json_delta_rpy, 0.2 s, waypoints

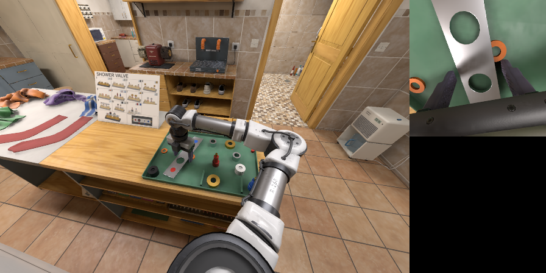R 630 224 882, 1 1 -100, -22 -98 -1, 72. Base. Camera 251 21 1381, 72 19 -67, 25 -97 0

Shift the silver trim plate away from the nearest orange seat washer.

{"arm": {"position": {"x": 0.8, "y": 0.2, "z": -5.2}, "rotation": {"roll": 0.1, "pitch": 0.0, "yaw": 0.0}}, "base": {"forward": 0.1, "left": 0.0, "turn_left": 0.0}}
